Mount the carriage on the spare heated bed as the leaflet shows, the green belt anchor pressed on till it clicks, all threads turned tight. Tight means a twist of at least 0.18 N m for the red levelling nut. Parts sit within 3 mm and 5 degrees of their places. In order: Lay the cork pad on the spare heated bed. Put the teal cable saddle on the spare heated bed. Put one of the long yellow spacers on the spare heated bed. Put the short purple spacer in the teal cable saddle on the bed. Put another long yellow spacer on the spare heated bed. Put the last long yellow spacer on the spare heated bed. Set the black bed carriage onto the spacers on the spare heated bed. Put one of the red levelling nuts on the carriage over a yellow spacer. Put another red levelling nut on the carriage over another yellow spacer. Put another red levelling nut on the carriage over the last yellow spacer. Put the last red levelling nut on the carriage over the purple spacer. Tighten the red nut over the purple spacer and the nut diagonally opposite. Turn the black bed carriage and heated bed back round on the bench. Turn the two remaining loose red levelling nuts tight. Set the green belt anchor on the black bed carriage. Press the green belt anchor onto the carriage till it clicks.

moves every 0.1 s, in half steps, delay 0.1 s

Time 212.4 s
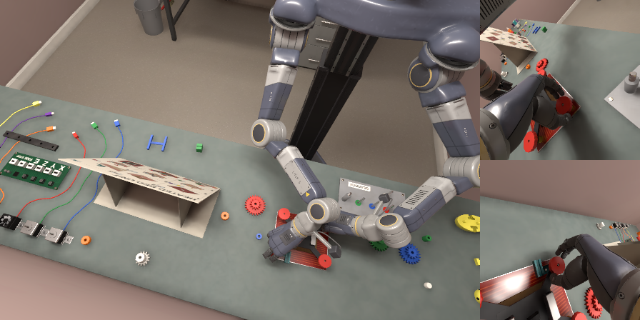C562 R537718283500600500419500442043t514517624i524576626m507576626r490542556l478541551e527676368 L580718305500600500591500458043t516483624i524425625m507425626r490457556l478458551e666660330

R499498504500408500500t501499500i499501500r500499506l501499505 L498498506500408500500r500501504l500502504e543534554
R499498504500410500500r500500504l500499504 L499498504500410500500r500502506l501502504e525544553
R499500502500412500500r500499503l500500502 L499500502500412500500r500501505l501500505
R498500501499414498500r500500502l500500502 L499500502500414500500r500501505
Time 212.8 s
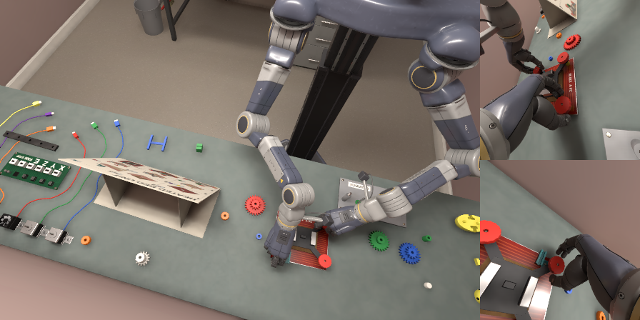C562 R537718283499600501475500403047t515515624i523578626m507578626r490540562l478539556e514681379 L580718306500600500596500526047t515485624i524423625m507422626r490459562l478461555e676667341

R498500501501412498500r500500502 L498498499500410500500r500500502l500500503
R498498501500410500500r500500502l501500502 L498498499500408500500r500500501
R498498501500408500500r500500502 L500498500501406498500
R498500501501406498500r500500502l500500502 L502500501501406498500
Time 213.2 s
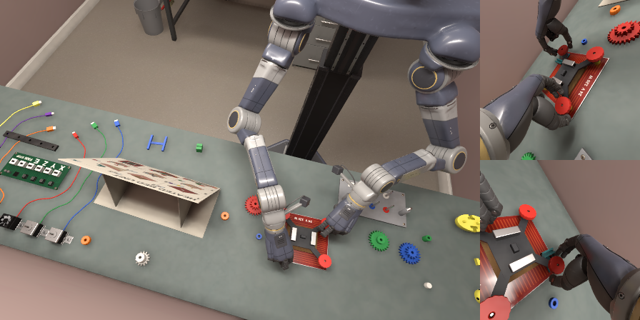C562 R537718283499600500541501409047t515516624i523578626m507578626r490540564l479539558e507679381 L580718306499600501559500581047t515485624i524423625m507422626r490460566l479461559e671680352

R498498501501408498500 L502500501499408498500e420534503
R499496502500414500500 L501502502499414498500
R502496501500422500500 L501502502501420498500
R503496503499448498500 L503502503501448498500
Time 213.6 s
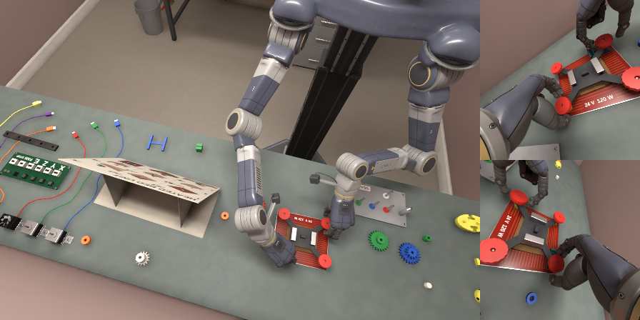C562 R536718283499600501589501454047t515516624i523578626m507578626r490540566l478539560e506668370 L580717305499600500495500600047t515485624i524423625m507422626r490460566l479461559e654688354

L501500502501480498500
R501498504500496500500
hold
hold
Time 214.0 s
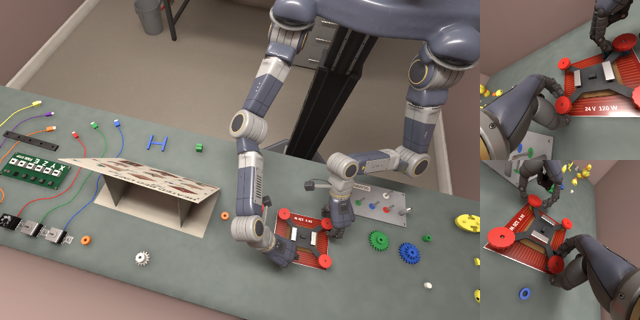C562 R537718283500600500595500470047t515516624i523578626m507578626r490540566l478539560e510662364 L580718306499600500479500598047t515485624i524423625m507422626r490460566l479461559e647689352

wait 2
L501500502
L504500501
L502500501
hold
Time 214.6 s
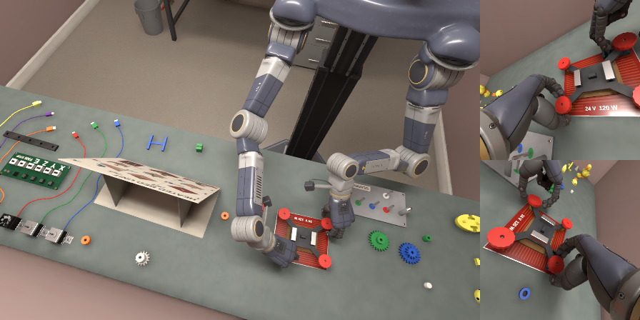C562 R537718283500600500595500469047t515516624i523578626m507578626r490540566l478539560e510662364 L580718305500600500479500598047t515485624i524423625m507422626r490460566l479461559e648689352

hold
R501500504t500503500i500497500m500497500 L501500502t500497500i500502500m500503500
R500500506500502500500t500505500i500494500m500494500 L501500502500502500500t500495500i500505500m500506500
R501498504500504500500t500505500i500494500 L501500502500504500500t500495500e506496493
R501498502499504502500t500504500i500494500m500494500 L501500502500504500500t500495500i500505500m500506500
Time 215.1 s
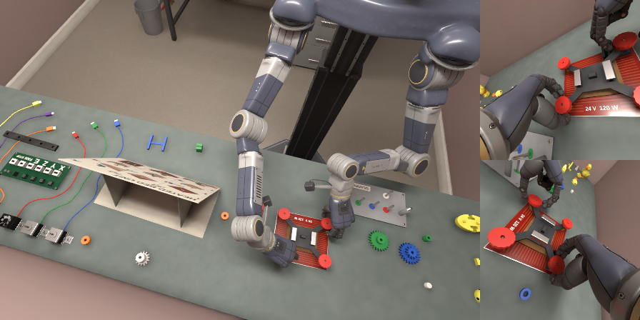C562 R537718283500600500595500469042t515518624i523575626m507575626r490540566l478539560e509662364 L580718305500600500480500598042t515482624i524425625m507425626r490460566l479461559e648689353

R499498502499504502500t499500500i500498499m500499499 Lt500501500i500505500m500501500
R499498504500506500500t500507499i500496499m500497499r500500499l501500499 L499498502500504500500t500499500i499500500m500502499
R499498504498512499500t501514497i499493498m500494497r500500497l501500497 L499500502500514500500t500492498i499502499m499504498r500500499
R497498503498526499500t501515497i499492499m499492498 L499500502498528499500t500485497i499505499m499507498r500500497l501500498
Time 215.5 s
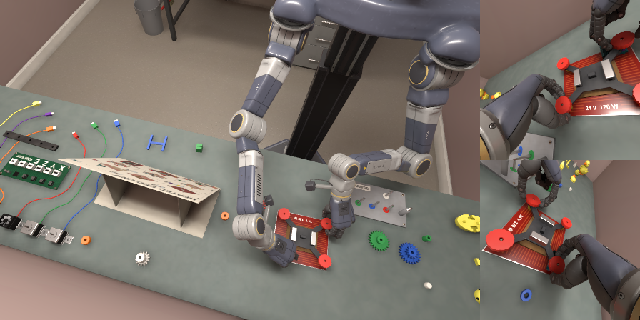C562 R537718283500600500594501465038t515520624i524572625m507573625r490540566l479539560e509664365 L580718305500600500482500598038t516482625i524428626m507428626r490460566l479461559e649688352

R497498503500556500500r500500497l501500497e478536544 L499498502498554499500t500481496i500508499m500508498e548496513
R499498502500582500500i499492498r500500497 L499498502500582500500t500483497r500500497l501499497
R503498503500592500500i499491498r500500497l500500498e505560557 L501498502500592500500i499509498m500510497r500500497e581472502
R501498502500592500500t502515497i499491498m500492498r500500497l500500498 L501498502499592502500r500500497l500500498
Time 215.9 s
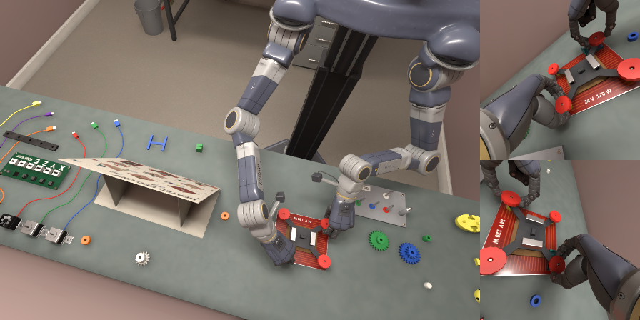C562 R537718283499600500573501432036t515521624i524572626m506572625r490540562l479539556e504672375 L580718305500600500522500597035t516479624i524428626m506428625r490460563l479461557e659687355

R501498502500592500500m500492497r500500497l500500498 L501498502502592501500t500484496r500500497l500500498
R501498502500592500500l500501498 L501500502500592500500e560426450
R501498502500592500500r500501498l500501498 L503500503500592500500r500499497l500499498
R502498501500590500500 L503500503502590501500
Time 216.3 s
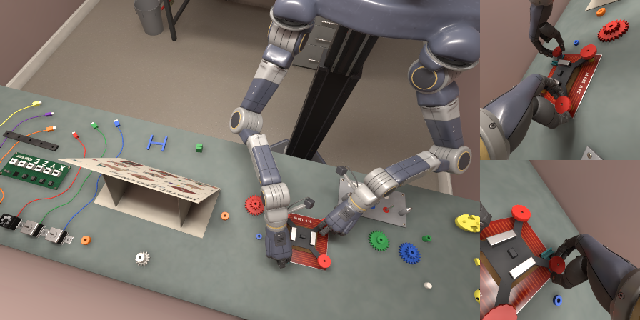C562 R537718283500600500512500401035t515521624i524571625m506572625r491540559l479539553e509681382 L580718305501600500580500560035t516479624i524429625m506429625r490460559l479460554e674675349

R500498500500590500500 L502500501502588501500e495452451
R500498500499590502500t502516496m500493498r499501499l500501499 L500498500499590502500r499499498l500499498
R499498502499592502500 L500498500499592502500
R499498502502596501500 L500498500500596500500
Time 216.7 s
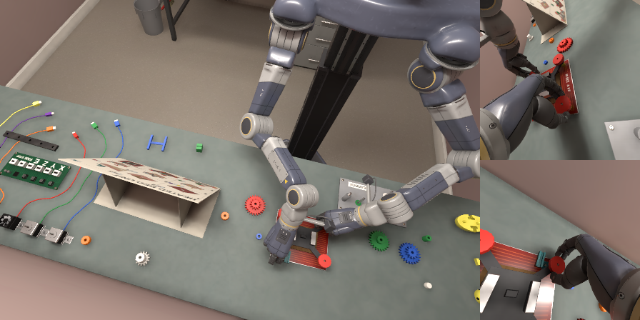C562 R537718283500600500447500415035t515521624i524571625m506571625r490541557l479540552e519682377 L580718305500600500600500497035t516479624i524429625m506429625r490459557l478459552e674664338

R499496502502594501500r500502499l500501499 L499498502500594500500
R499496502499560502500 L497496503502560501500t499484496m500509497r500499500e448480463
hold
R501496504 L499496504500504500500
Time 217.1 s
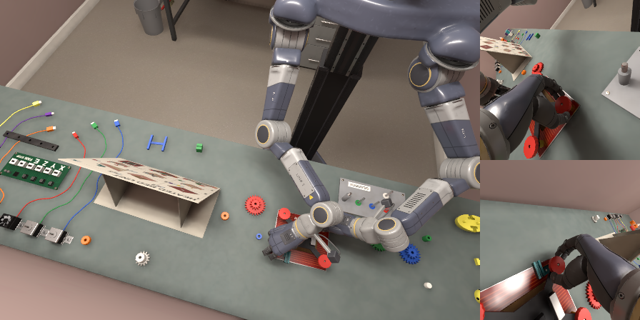C562 R537718283500600500407500462035t515521624i524571625m506571625r490543556l478542551e531674367 L580718305499600500579501439035t516479624i524429625m506429625r490458556l478459551e662659328

hold
hold
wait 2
R499496502 L497496503
R499494502
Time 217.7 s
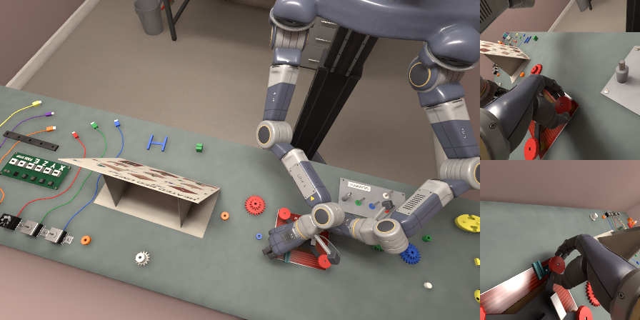C562 R537718283500600500408500462035t515521624i524571625m506572625r490543556l478542550e531674366 L580718305499600500579501438035t515479624i524429625m506429625r490458556l478459551e662659328

hold
L499496504
hold
Rt503516497i498491498 L499496504
R499496504t502508499i499496499m500496499 Lt500491499i500504499m500504499
R499496504500498500500t499500500i501500500m500499500 L499496504500498500500t500499500i500500501m500501500
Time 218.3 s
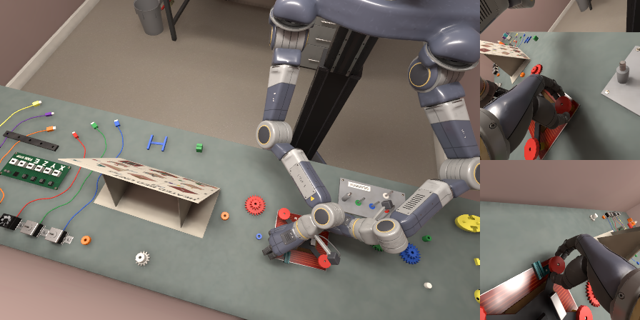C562 R537718283500600500408500462036t515521624i524571625m506572625r490543556l478542550e531674366 L580718305499600500579501439035t515479624i524429625m506429625r490458556l478459551e662660328

R499496504500494500500t500499500i500501500m500502500 L499496504500492500500t500501500i500498500m500499500
R499496502500486500500t500498500i500502500m500503500 L499496502500484500500t500502500i500497500m500497500
R498496501500462500500t500497500i500504500m500504500 L501496502499462498500t500503500i500496500m500496500
R497498503501428498500t500496500i500504500e446530543 L501498502499428498500t500503500i500496500m500496500e552514535
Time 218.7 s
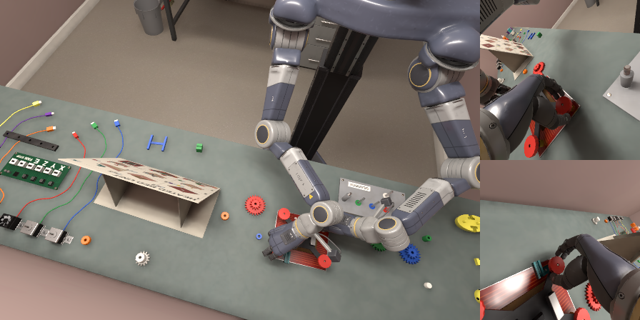C562 R537718283500600500412500453041t515519624i524573626m506575626r490543556l478542550e530675367 L580718305500600500585500447041t515482624i524426625m506426626r490458556l478459551e664660329

R498500506501408498500m500502500 L499500502500408500500m500497500r500501502l500501501
R499500504500406500500t500499500i500502500r500499504l500499503 L499500504500408500500t500501500i500498500r500503503l501503503e543536555
R499500504500410500500m500501500 L499500504500410500500m500499500r500501506l501502505
R499500502500412500500r500497504l501498506 L499498502500410500500r500501504e509546548
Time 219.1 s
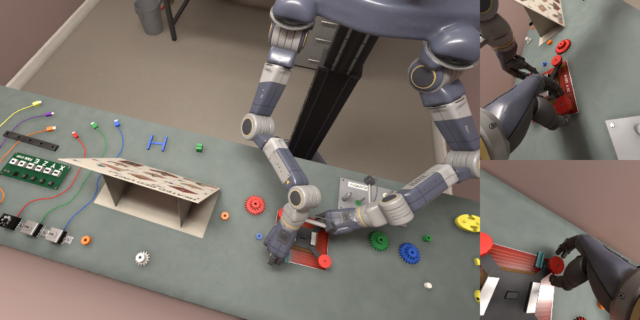C562 R537718283500600501460500409047t515515624i524577626m506577626r490542558l478541552e518682378 L580718306501600500600499510047t515485624i524423626m506423626r490460559l478461553e674665339

R498500501498410499500r500499505l500499503 L499498502500410500500
R498498501498408499500r500499505l501498503 L499498502500408500500r500500502l500500502
R498498501500408500500r500500504l501499503 L500498500500406500500r500500502
R498498501501408498500 L500500500498406499500r500500502l500500502
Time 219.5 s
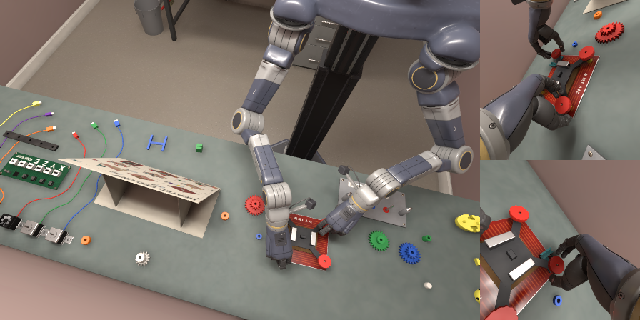C562 R537718283499600500527500404047t515516624i524578626m506578626r490540564l478539557e510682382 L580718306499600501570500571047t515485624i524423626m507422626r490460563l478461557e673677350

R498500501501406498500 L500502500499406498500r500500502l501500502e420548517
R499500502500408500500r500500501l500500501 L501502502501408498500r500500502
R501498502500414500500 L501502502501412498500e422514482
R501496502500422500500 L503502503501422496500r500500501
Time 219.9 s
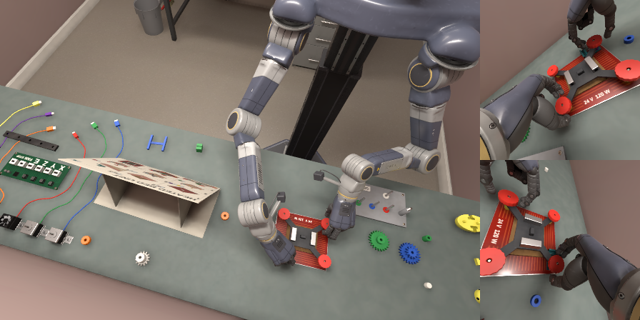C562 R536718283499600500582501443047t515516624i524578626m506578626r490540566l479539559e506672373 L580718305498600500508500600047t515485624i524423626m507422626r490460565l479461559e657688356

R502496501501452498500 L503500503501452498500
L501500502
R501498504500498500500
L501498502501500498500
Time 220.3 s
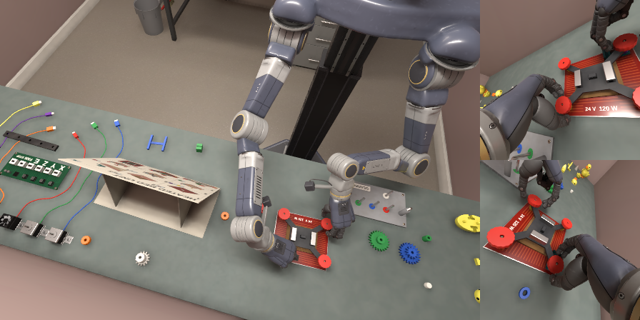C562 R537718283500600500595500469047t515516624i524578626m506578626r490540566l479539559e510662364 L580718305499600500479500598047t515485624i524423626m507422626r490460566l479461559e648689353

hold
hold
hold
hold
